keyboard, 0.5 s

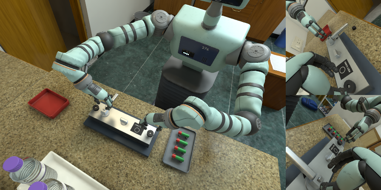R -120 514 343, 0 100 0, 91 0 -42, 30, tips 13 18 104, 20 60 105, 6 61 105. L 75 521 253, 0 100 0, 97 0 -25, 34, tips 13 -16 105, 20 -63 105, 5 -63 105. Base. Camera 646, 6 79 61, 100 -8 0

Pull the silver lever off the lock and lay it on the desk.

R> a1 f35 s1 q1
